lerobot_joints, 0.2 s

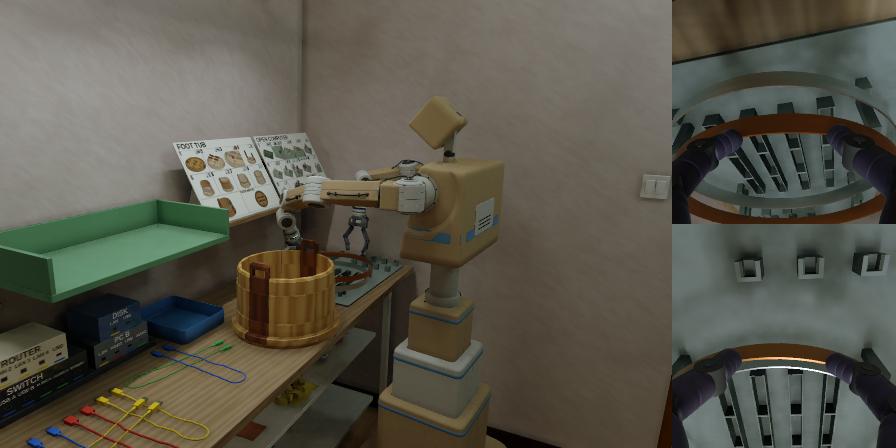R joints 90 15 -104 56 -72 13 -47, 493 -193 104, 0 14 -99, -100 0 0, 59, tips 0 -38 146, 0 38 147. L joints 91 16 -115 52 -53 34 -48, 508 162 104, -3 -41 -91, 100 -7 0, 60, tips 0 39 146, 0 -38 146. Torso joints 546. Base. Camera -584 1583 716, 54 -81 -24, -83 -56 2
{"right_j1.pos": 89.6, "right_j2.pos": 15.0, "right_j3.pos": -103.8, "right_j4.pos": 56.0, "right_j5.pos": -72.1, "right_j6.pos": 12.8, "right_j7.pos": -47.1, "right_grip.pos": 47, "right_thumb_x.pos": 0.0, "right_thumb_y.pos": -38.3, "right_thumb_z.pos": 145.9, "right_index_x.pos": 0.0, "right_index_y.pos": 37.7, "right_index_z.pos": 146.7, "left_j1.pos": 90.6, "left_j2.pos": 16.3, "left_j3.pos": -115.4, "left_j4.pos": 52.3, "left_j5.pos": -52.7, "left_j6.pos": 34.1, "left_j7.pos": -48.4, "left_grip.pos": 47, "left_thumb_x.pos": 0.0, "left_thumb_y.pos": 38.7, "left_thumb_z.pos": 145.9, "left_index_x.pos": 0.0, "left_index_y.pos": -37.5, "left_index_z.pos": 146.4, "t1.pos": 546.0, "forward.pos": 0.0, "left.pos": 0.0, "turn_left.pos": 0.0}

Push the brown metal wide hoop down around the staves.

{"right_j1.pos": 87.9, "right_j2.pos": 15.6, "right_j3.pos": -103.7, "right_j4.pos": 56.8, "right_j5.pos": -70.7, "right_j6.pos": 11.4, "right_j7.pos": -46.5, "right_grip.pos": 48, "right_thumb_x.pos": 0.0, "right_thumb_y.pos": -38.8, "right_thumb_z.pos": 145.5, "right_index_x.pos": 0.0, "right_index_y.pos": 38.8, "right_index_z.pos": 146.6, "left_j1.pos": 88.8, "left_j2.pos": 15.4, "left_j3.pos": -116.0, "left_j4.pos": 50.7, "left_j5.pos": -51.4, "left_j6.pos": 34.1, "left_j7.pos": -49.1, "left_grip.pos": 47, "left_thumb_x.pos": 0.0, "left_thumb_y.pos": 38.7, "left_thumb_z.pos": 145.9, "left_index_x.pos": 0.0, "left_index_y.pos": -37.9, "left_index_z.pos": 146.4, "t1.pos": 545.9, "forward.pos": 0.0, "left.pos": -0.1, "turn_left.pos": 0.0}
